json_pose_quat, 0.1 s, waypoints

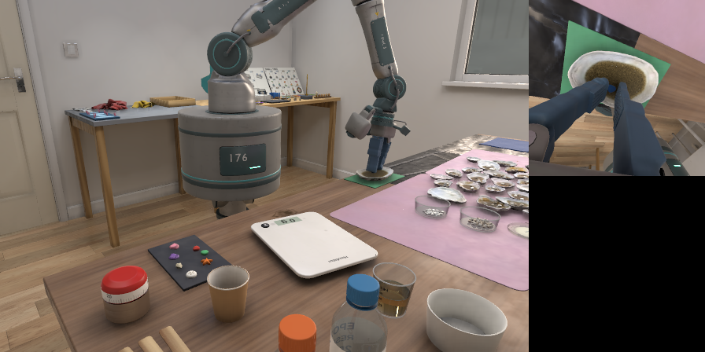R 258 396 31, 7 -18 -98, 41 -89 20, 15. Base. Camera 1151 -275 346, -90 31 -31, 33 94 0
{"arm": {"position": [0.258, 0.396, 0.031], "rotation": [0.099, 0.971, 0.215, 0.017], "gripper": 0.015}, "base": [0.000, 0.000, 0.000]}

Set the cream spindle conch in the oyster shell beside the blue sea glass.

{"arm": {"position": [0.261, 0.390, 0.041], "rotation": [0.097, 0.970, 0.221, 0.019], "gripper": 0.018}}
